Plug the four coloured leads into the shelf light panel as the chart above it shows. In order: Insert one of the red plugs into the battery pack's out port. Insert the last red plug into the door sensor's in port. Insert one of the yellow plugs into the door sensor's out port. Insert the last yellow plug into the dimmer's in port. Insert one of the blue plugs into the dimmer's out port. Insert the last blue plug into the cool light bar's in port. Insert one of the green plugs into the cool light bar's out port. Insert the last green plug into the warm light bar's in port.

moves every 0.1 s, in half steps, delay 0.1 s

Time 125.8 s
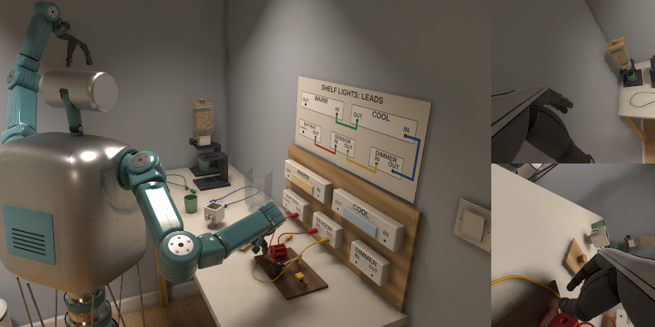C520 R511667503531591528433500575007t516531624i515562625m506544574e461621429 L326530637500600500466500406096t515512623i521394624m504394625e296542584

R502516499t499502501i500498501m501500500e505484496
R500510500t500503501i500497501m500500501
Ri500498501m500500501
Rt500504500i500496500
Rt500505500i501494500
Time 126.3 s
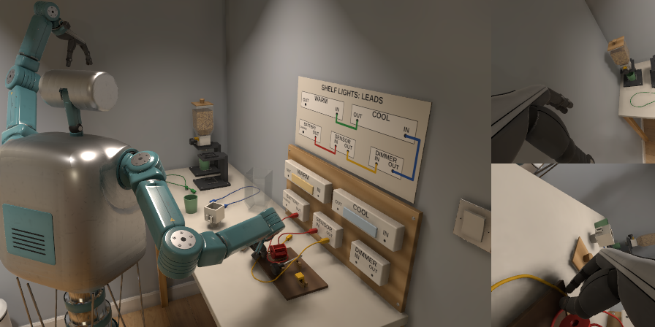C520 R511670503532590529433500575001t515534625i516557626m506543575e461619429 L325530637500600500466500406096t515512623i521394624m504394625e296542584

Rt500506500
Rt500505500i501495499
Rt500505500
Rt500504499i501492498m500500499
Rt501508497i502488496m500500497
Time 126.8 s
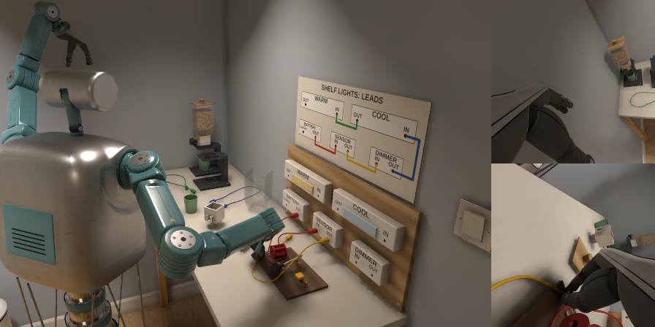C520 R511670504531590529433500575000t515541625i516553626m506544574e461619429 L325530637500600500466500406096t515512623i521394624m504394625e296542584

Rt501512495i503483494
Rm500500497
Rm500500497
Rt502512495i503485494m500500497
R499502498t502513495m500500497
